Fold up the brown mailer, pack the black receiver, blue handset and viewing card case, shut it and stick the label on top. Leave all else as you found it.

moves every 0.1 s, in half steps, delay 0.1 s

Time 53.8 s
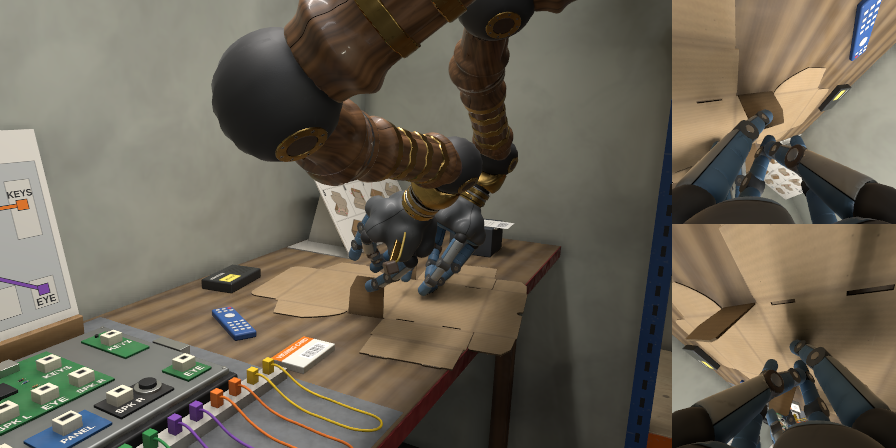C513 R543595530451587494513500401000t500529659i520505686m499538690r468504690e552472455 L511579496461571558417500444000t500475662i532495690m499466690r468496689e485505370

Ri525500505 L520514548502528499500
Ri530500505 L522526549500528500500
Ri528500505 L520534541500524500500e501484533
Ri529500505 L513536528502518499500e503492523
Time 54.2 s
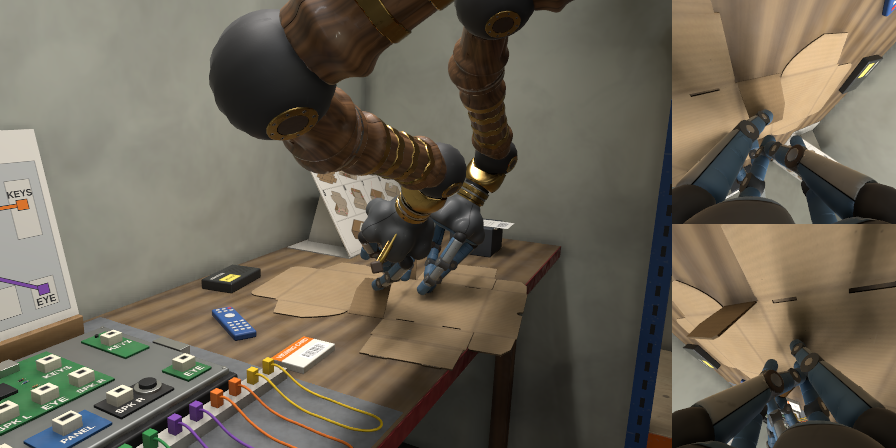C513 R542595529451587494513500401000t500529659i521505687m499538690r468504690e552472455 L516583506473571565408500461000t500475662i532495690m499466690r468496689e484501375

Ri530500505 L509536518502514499500i500499500e507504512
Ri532499504 L508530509500508500500
Ri533499504 L507520505
Ri534499504 L503510503i501499500
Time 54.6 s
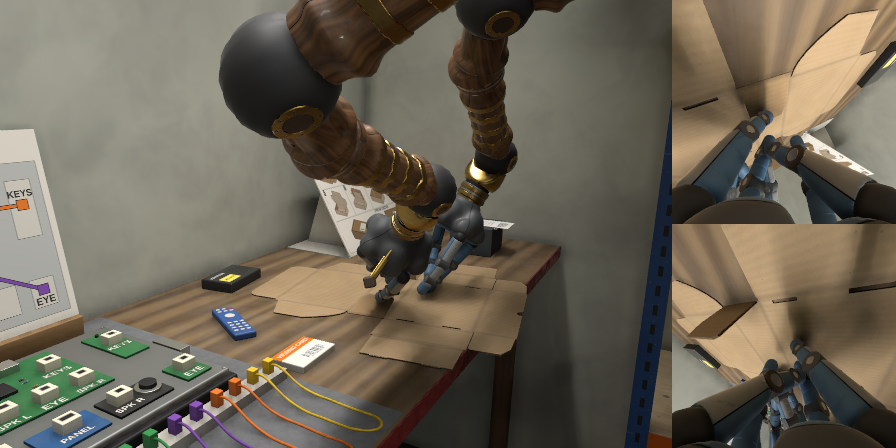C513 R542595529450587494513500401000t500529659i522505688m499538690r468504690e552472455 L518590510479571567405500469000t500475662i531495689m499466690r468496689e485500379

Ri534500504 L501504502
Ri535500504 Li504499501
Ri536500503
Li506499501
